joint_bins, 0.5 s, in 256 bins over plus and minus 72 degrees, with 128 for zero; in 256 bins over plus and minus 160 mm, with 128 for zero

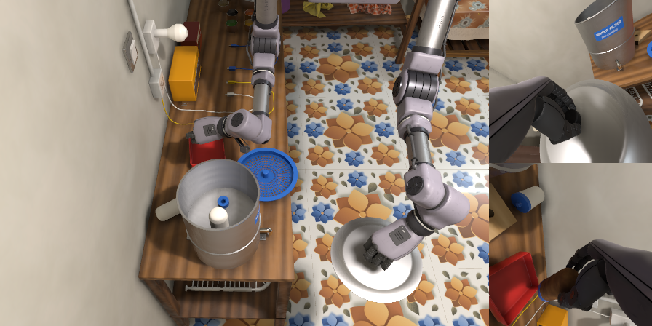R joints -14 2 92 -51 -100 49, 214 -420 941, -68 -30 -67, 42 -91 -2, 45, tips 15 16 124, 23 76 125, 5 76 125, -12 43 56, -28 40 51. L joints 33 -9 63 24 -77 -61, 600 99 976, 0 0 -100, -46 89 0, 25, tips 15 -26 124, 22 -65 125, 5 -67 125, -12 -59 122, -31 -60 109. Torso joints 649. Base. Camera 1018 -167 1923, -57 -9 -81, -10 99 -4

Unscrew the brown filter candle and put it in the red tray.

138 126 82 118 120 170 80 128 128 128 128 128 128 128 128 128 128 128 128 128 128 128 128 128 128 128 128 128 26 128 128 128 128 128 128 128 128 128 128 128 128 128 128 128 128 128 128 128
